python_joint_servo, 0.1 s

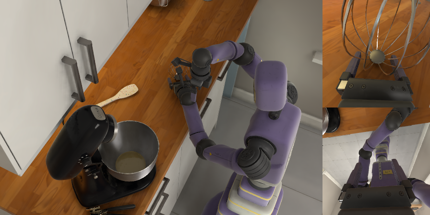R joints 136 2 -83 59 -57 115 -113, 327 26 285, 0 0 -100, 0 -100 0, 68. L joints 54 -9 -48 66 -146 37 -3, 490 -182 25, 58 -73 -37, -78 -62 0, 68. Torso joints 330. Camera 39 930 1534, 25 -51 -82, -90 -44 1
right.servo_j([2.374, 0.034, -1.453, 1.037, -0.991, 2.009, -1.964])
right.gripper.move(0.068)
left.servo_j([0.945, -0.151, -0.845, 1.154, -2.554, 0.638, -0.054])
left.gripper.move(0.068)
torso.move(0.330)

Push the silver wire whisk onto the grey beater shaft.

left.servo_j([0.952, -0.164, -0.847, 1.124, -2.552, 0.622, -0.061])
